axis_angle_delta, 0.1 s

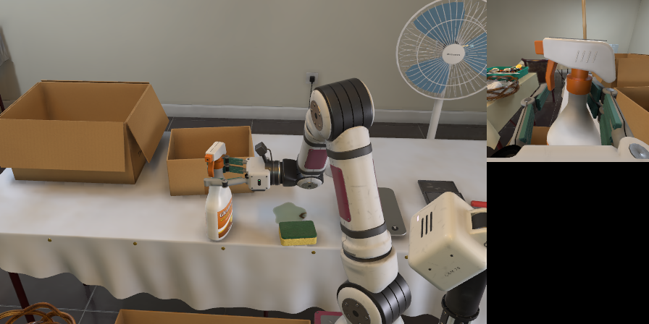R 734 -308 195, 100 5 -2, 5 -100 0, 65. Camera 565 684 856, 8 -84 -53, -100 -8 -1

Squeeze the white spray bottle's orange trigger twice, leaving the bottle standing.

position: 0.0 0.2 0.0; rotation: 0.84 -0.53 -0.02 0.5; gripper: 7.0
